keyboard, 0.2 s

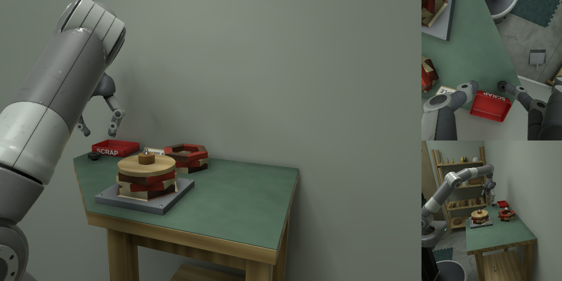R -341 221 969, 0 100 -1, -100 0 6, 56, tips 0 -41 175, 30 125 157, 0 39 178, -30 124 157. Camera 336, 0 25 97, 100 -1 0

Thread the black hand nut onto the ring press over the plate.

> a27 f38 w32 q2
